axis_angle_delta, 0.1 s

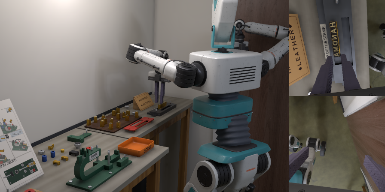R 281 -340 240, 0 0 -100, 0 -100 0, 128. L 491 38 64, 0 1 -100, -88 -48 -1, 19. Base. Camera -1238 1365 632, 79 -56 -24, -57 -82 2

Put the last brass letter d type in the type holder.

right position: 0.0 0.0 0.0
left position: -0.7 3.0 0.9; rotation: 0.00 0.00 1.00 9.0; gripper: 2.4
base: 0.0 0.0 0.0
